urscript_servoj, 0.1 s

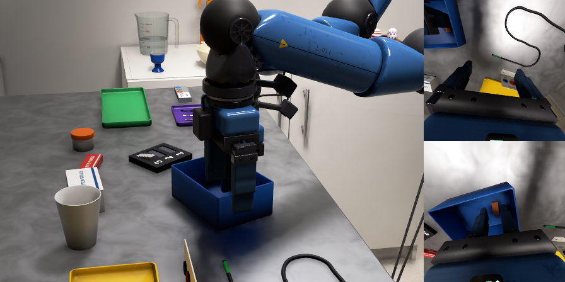R joints -29 45 50 0 -96 21, 609 76 43, 0 0 -100, -14 99 0, 30. L joints 1 46 64 0 -110 -1, 679 229 128, 0 0 -100, 0 100 0, 94. Torso joints 737. Camera 970 1002 528, -30 -88 -37, -95 33 0
servoj([-0.5061, 0.7938, 0.8729, -0.0045, -1.6683, 0.3643]) # right
rq_move(175) # right
servoj([0.0217, 0.8077, 1.1146, -0.0002, -1.9226, -0.0219]) # left
rq_move(0) # left
set_torso([0.737])

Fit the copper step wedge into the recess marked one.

servoj([-0.5068, 0.7910, 0.8564, -0.0015, -1.6413, 0.4090]) # right
servoj([0.0220, 0.8081, 1.1135, 0.0000, -1.9220, -0.0222]) # left
